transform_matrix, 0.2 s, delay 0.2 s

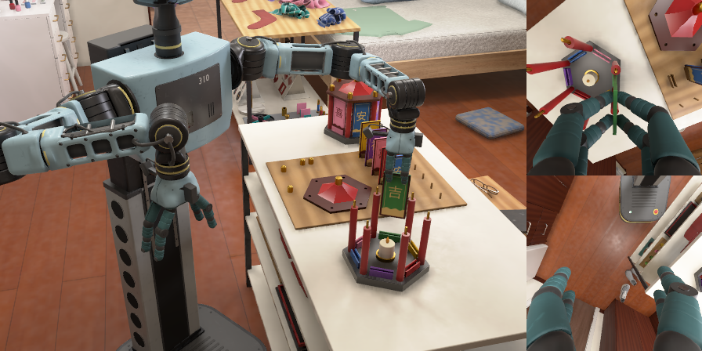R 386 -276 314, 0 0 -100, 0 100 0, 112, tips 19 -66 131, 19 66 131, -19 66 131, -19 -66 131. L 506 313 219, 1 1 -100, -42 91 0, 0, tips 19 9 130, 19 -7 131, -19 -7 131, -19 8 131. Base. Camera 1118 -829 979, -58 63 -51, 74 68 -1
right matrix: -1.000 0.000 -0.002 0.386 0.000 1.000 0.001 -0.276 0.002 0.001 -1.000 0.314; gripper: 0.112; thumb: 0.019 -0.066 0.131; index: 0.019 0.066 0.131; middle: -0.019 0.066 0.131; ring: -0.019 -0.066 0.131
left matrix: -0.907 -0.420 0.008 0.506 -0.420 0.907 0.009 0.313 -0.011 0.005 -1.000 0.219; gripper: 0.000; thumb: 0.019 0.009 0.130; index: 0.019 -0.007 0.131; middle: -0.019 -0.007 0.131; ring: -0.019 0.008 0.131
base: 0.000 0.000 0.000

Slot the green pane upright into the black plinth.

right matrix: -1.000 0.000 -0.001 0.386 0.000 1.000 0.000 -0.276 0.001 0.000 -1.000 0.314
left matrix: -0.908 -0.420 0.011 0.506 -0.420 0.908 0.009 0.313 -0.013 0.003 -1.000 0.170; thumb: 0.019 -0.004 0.124; index: 0.019 0.013 0.119; middle: -0.019 0.013 0.120; ring: -0.019 -0.013 0.119
